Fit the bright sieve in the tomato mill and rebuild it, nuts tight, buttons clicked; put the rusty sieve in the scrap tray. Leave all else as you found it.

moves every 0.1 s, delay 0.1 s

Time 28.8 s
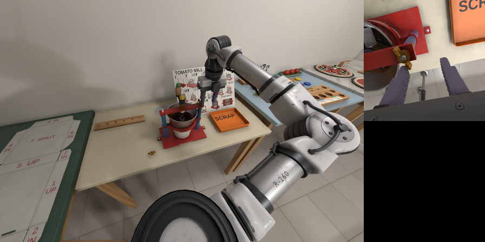C546 R533593367499600500596500529048e575559292

R499500527
R487500523
R480500514
R481499502
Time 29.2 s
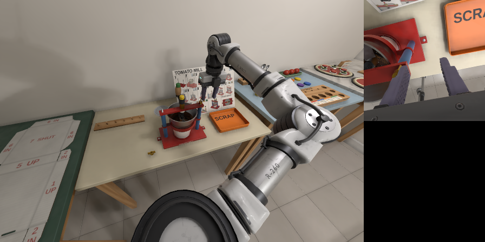C546 R530593377500600500596500529048e570559299

R485500493
R491500489
R494501490
R492501494
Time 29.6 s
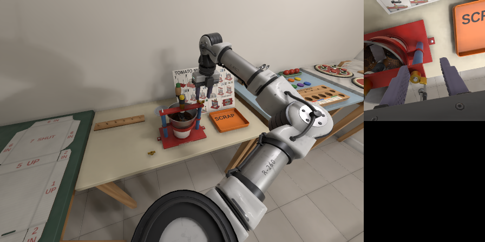C546 R526593374500600500596500529048e570558299

R489501496
R492503492
R499505488
R502504490
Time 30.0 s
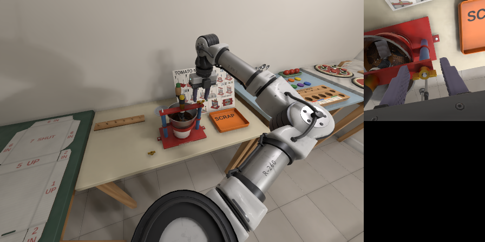C546 R523594371500600500596500529048e571559297

R501502496
hold
hold
hold
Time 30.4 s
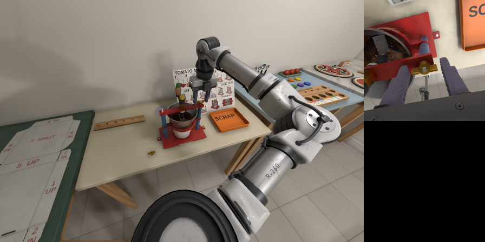C546 R523595370500600500596500529048e572559297

R500500500500500500460
R500500500500500500460
R500500500500500500460
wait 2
R500500500500500500490
R500500500500500500490
